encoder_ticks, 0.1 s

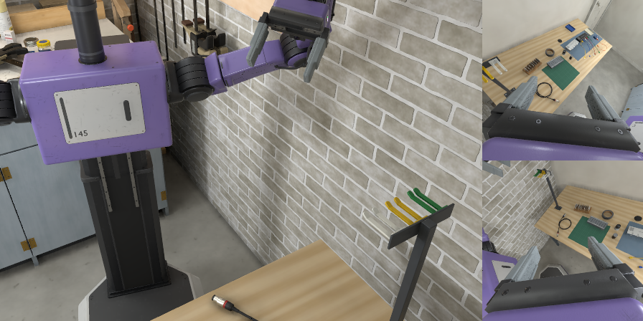R joints 125 60 112 95 93 108 -33, 430 -188 606, 36 66 -66, 84 -54 -9, 94. L joints 141 71 88 88 91 104 -38, 486 324 591, 56 -54 -63, -63 -77 10, 94. Torso joints 785. Base. Camera 1181 50 929, -77 23 -59, 28 96 1
3470,2727,3325,3132,3109,3273,1672,94,3649,2853,3052,3050,3085,3236,1611,94,785,0,0,2048

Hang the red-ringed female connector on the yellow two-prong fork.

3474,2729,3328,3140,3110,3274,1679,94,3656,2863,3054,3058,3083,3242,1610,94,785,5,0,2042
